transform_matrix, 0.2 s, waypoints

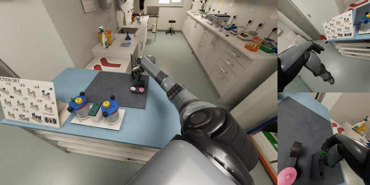R 686 -471 91, 0 0 -100, 95 32 0, 33, tips 17 22 123, 26 72 124, 6 72 125, -13 40 67. L 371 482 403, 0 0 -100, -100 0 0, 96, tips 17 13 122, 29 -106 123, 6 -107 125, -18 -107 121. Base. Head -38 45. Camera 114 -50 629, 56 -44 -71, -62 -79 0
right matrix: -0.319 0.948 0.002 0.686 0.948 0.319 0.002 -0.471 0.001 0.003 -1.000 0.091; gripper: 0.033; thumb: 0.017 0.022 0.123; index: 0.026 0.072 0.124; middle: 0.006 0.072 0.125; ring: -0.013 0.040 0.067
left matrix: 0.000 -1.000 0.000 0.371 -1.000 0.000 0.000 0.482 0.000 0.000 -1.000 0.403; gripper: 0.096; thumb: 0.017 0.013 0.122; index: 0.029 -0.106 0.123; middle: 0.006 -0.107 0.125; ring: -0.018 -0.107 0.121
base: 0.000 0.000 0.000
head: -0.665 0.785

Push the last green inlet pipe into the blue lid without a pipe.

right matrix: -0.319 0.948 0.004 0.686 0.948 0.319 0.000 -0.470 -0.001 0.004 -1.000 0.086; gripper: 0.034; thumb: 0.017 0.021 0.123; index: 0.025 0.072 0.124; middle: 0.006 0.072 0.124
left matrix: 0.000 -1.000 0.000 0.371 -1.000 0.000 0.000 0.481 0.000 0.000 -1.000 0.403
head: -0.663 0.785
